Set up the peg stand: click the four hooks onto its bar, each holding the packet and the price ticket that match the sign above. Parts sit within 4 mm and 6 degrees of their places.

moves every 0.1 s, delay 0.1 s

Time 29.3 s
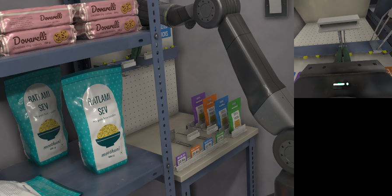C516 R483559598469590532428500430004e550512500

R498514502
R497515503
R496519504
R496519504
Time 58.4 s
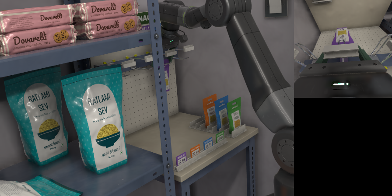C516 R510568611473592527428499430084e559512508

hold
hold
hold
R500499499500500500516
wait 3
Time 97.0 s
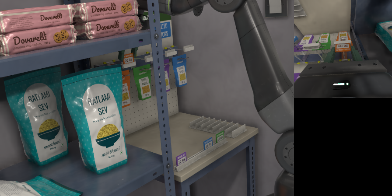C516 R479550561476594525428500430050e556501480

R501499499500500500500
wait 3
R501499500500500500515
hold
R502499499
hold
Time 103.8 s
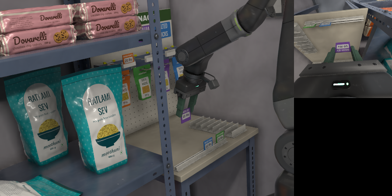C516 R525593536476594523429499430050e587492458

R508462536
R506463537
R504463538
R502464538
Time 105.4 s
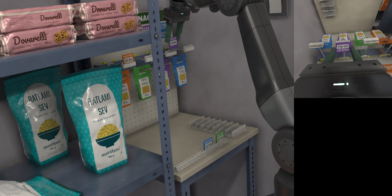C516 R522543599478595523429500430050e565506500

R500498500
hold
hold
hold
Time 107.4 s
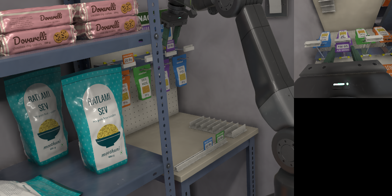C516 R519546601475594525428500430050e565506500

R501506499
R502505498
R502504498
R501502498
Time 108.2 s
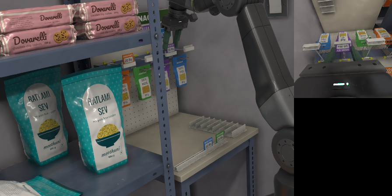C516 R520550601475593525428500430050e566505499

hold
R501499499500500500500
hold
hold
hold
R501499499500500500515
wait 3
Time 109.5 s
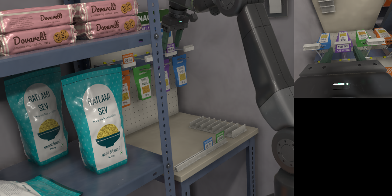C516 R520550601475593525428500430065e566505499

hold
R504489495
R509479489
R517481475
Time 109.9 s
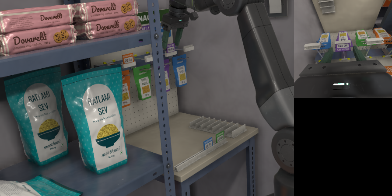C516 R521546599475593525428500430065e567504497

R523493464
R526508461
R525522464
R522534470
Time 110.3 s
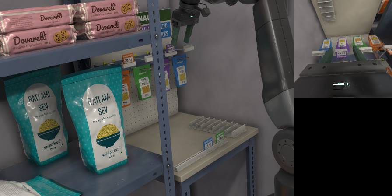C516 R532548584475593526428500430065e577496481

R520540475
R519543477
R518543478500500500500
R518542478
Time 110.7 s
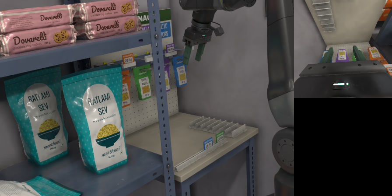C516 R540567573474593526429500430065e582494472

R519543478
R519543477500500500500
R518543477
R518543478501500500500
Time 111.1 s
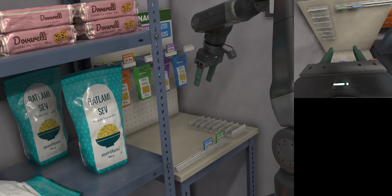C516 R547586564474593526429500430065e585493467

R519543479
R519542478
R518543478
R516543480
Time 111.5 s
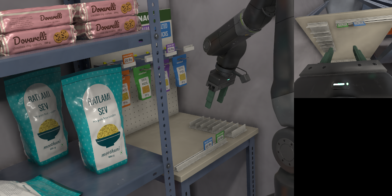C516 R555605555474593527429500430065e586493467

R514542483500500501500
R507536490
R501527498
R498516501
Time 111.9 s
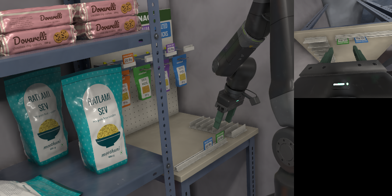C516 R559620550473593527429500430065e583494475

hold
R500500500
hold
hold
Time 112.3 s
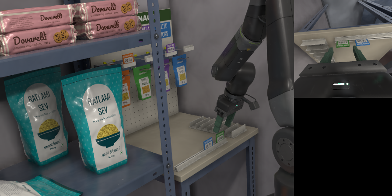C516 R558622550473593527429500430065e582495477

hold
hold
hold
R499500500
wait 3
R498509502
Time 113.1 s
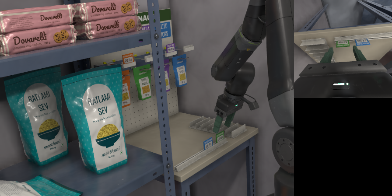C516 R558622551473593527429500430065e582495477

R495518504
R494520506
R495516504501500500500
R498509502
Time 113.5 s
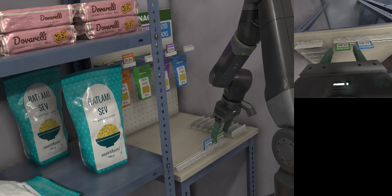C516 R556630553473593527429500430065e578498486

hold
hold
R500499499500500500483
hold
hold
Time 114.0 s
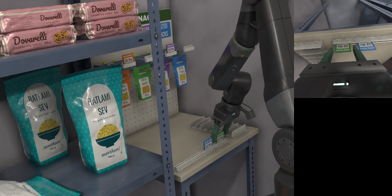C516 R556630553473592527429500430065e577498486

hold
hold
hold
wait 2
R500485500
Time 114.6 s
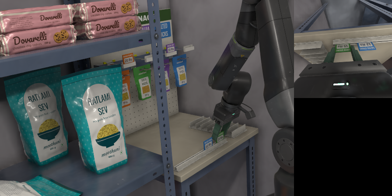C516 R556630553473592527429500430050e577498486

R497469501
R489458504
R479455508
R473454511
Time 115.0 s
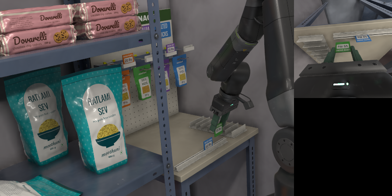C516 R553617554473592527429500430050e581494475

R471454512
R471455513
R471455513
R471455512
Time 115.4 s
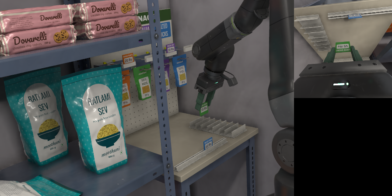C516 R540597560474593527429500430050e582493469

R471455512
R471455512
R471455512
R471455512499500500500
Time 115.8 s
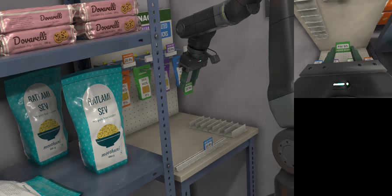C516 R528577565474593527429500430050e580494470

R471455512
R471455513
R471455512
R471455512
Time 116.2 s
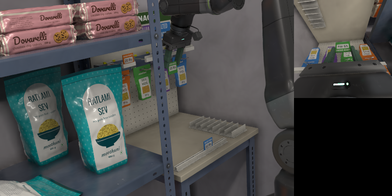C516 R515558571474593526428500430050e574496475

R472458513
R475472515
R479487516
R487496511
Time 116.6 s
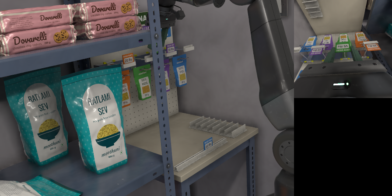C516 R503543577474593526428500430050e565500484

R495499504
hold
hold
hold
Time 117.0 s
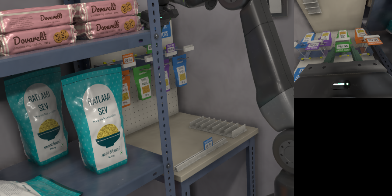C516 R501543579474593526429500430050e564500485

hold
hold
R502499499
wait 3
R499503501501500501500
R498506502
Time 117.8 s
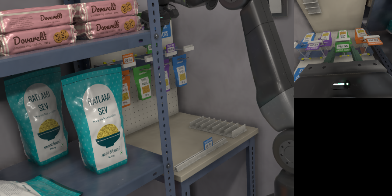C516 R501543580474593527429500430050e564500485

R497506503501500501500
R497505503
R498503502
R499502501
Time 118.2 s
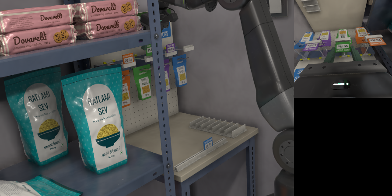C516 R499546581473592528429500430050e563501486

R500502499
R501504499
R502505498
R503505498
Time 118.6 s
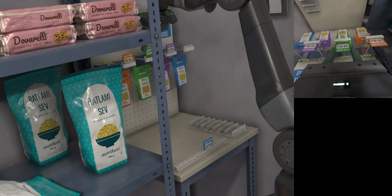C516 R499548581473592528429500430050e563501486

R502504498
R502503498
R502502498
R502502498
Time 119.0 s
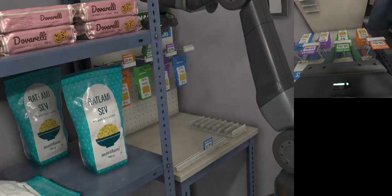C516 R499550581472592528429500430050e564500485

hold
hold
hold
R501499499500500500500
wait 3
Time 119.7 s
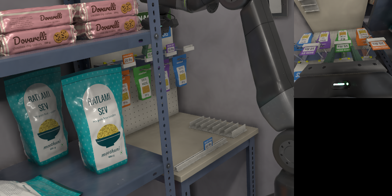C516 R499550581472592528429500430050e564500485

R501499499500500500515
hold
hold
hold
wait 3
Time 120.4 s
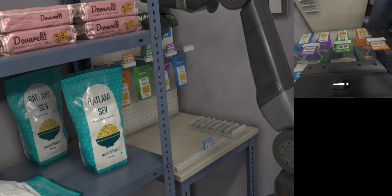C516 R499550581472592528429500430065e564500485

hold
hold
hold
hold
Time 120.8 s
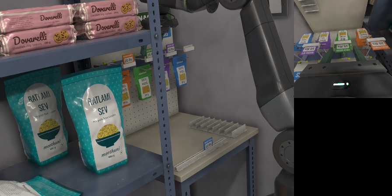C516 R499550581472592528429500430065e564500485

hold
hold
hold
hold
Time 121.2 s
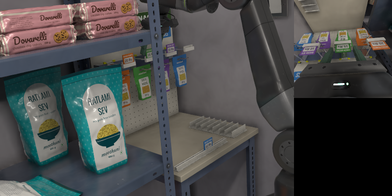C516 R499550581472592528429500430065e564500485

hold
hold
R505489495
R511482490
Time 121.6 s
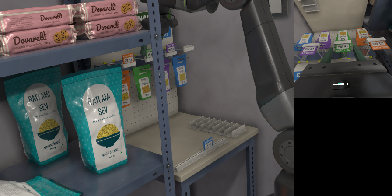C516 R499550581472592528429500430065e564500485

R521492481500500500500
R528510474499500499500
R532520470
R533524470
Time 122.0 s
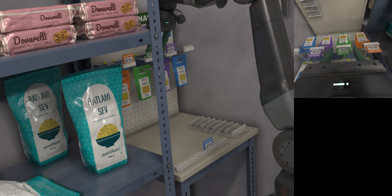C516 R509549572473592528429500430065e574495474

R532527470
R530529471
R528532474
R526535476
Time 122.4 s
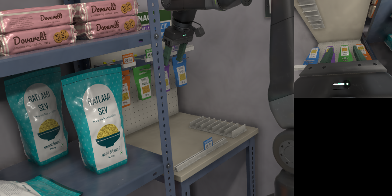C516 R522562560473592528429500430065e584492463

R523539478
R521541480
R520542482
R519543482499500499500
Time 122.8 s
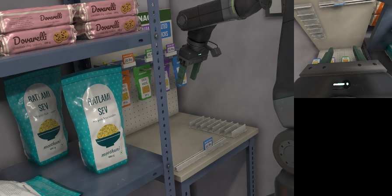C516 R531579550473592528429500430065e589492458

R519543482
R518543483
R518543483
R518544483
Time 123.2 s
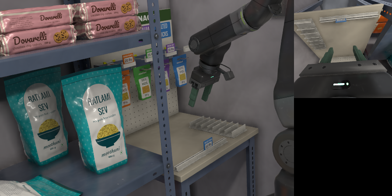C516 R539598543473592527429500430065e588492458

R517543484
R514541487
R507535494
R500527500
